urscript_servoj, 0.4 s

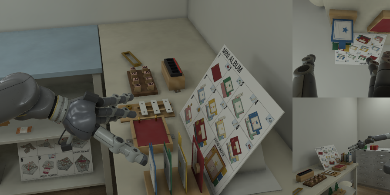R joints 87 67 106 139 -134 55 -33, 615 -14 215, 86 14 -49, -16 99 1, 152, tips 0 -93 176, 30 122 159, 0 90 178, -30 122 159. Torso joints 696. Base. Camera 662 -726 746, -1 86 -52, 100 0 -3
servoj([1.5139, 1.1731, 1.8540, 2.4276, -2.3397, 0.9674, -0.5790])
rq_move(0)
set_thumb([0.000, -0.093, 0.176])
set_index([0.030, 0.122, 0.159])
set_middle([0.000, 0.090, 0.178])
set_ring([-0.030, 0.122, 0.159])
set_torso([0.696])
set_base([0.000, 0.000, 0.0000])

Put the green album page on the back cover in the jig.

servoj([1.5192, 1.1628, 1.8770, 2.4180, -2.3046, 0.9669, -0.5960])
set_thumb([0.000, -0.092, 0.176])
set_index([0.030, 0.125, 0.156])
set_ring([-0.030, 0.125, 0.156])
set_torso([0.653])
